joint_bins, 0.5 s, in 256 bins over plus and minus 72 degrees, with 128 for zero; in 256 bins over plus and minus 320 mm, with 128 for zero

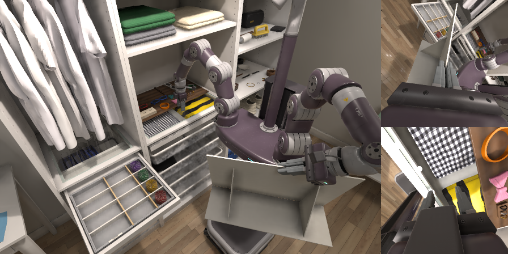R joints 87 20 28 98 2 32 -74, 83 -570 136, 2 -3 -100, -26 -97 2, 53. L joints 50 -7 26 83 -139 -105 -89, 328 286 461, 23 -72 -65, -70 -59 40, 7. Torso joints 803. Base. Camera 781 455 959, -47 -62 -63, -78 62 -4

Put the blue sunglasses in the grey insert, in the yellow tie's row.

139 170 107 76 127 161 88 144 128 128 128 128 128 128 128 0 128 128 128 128
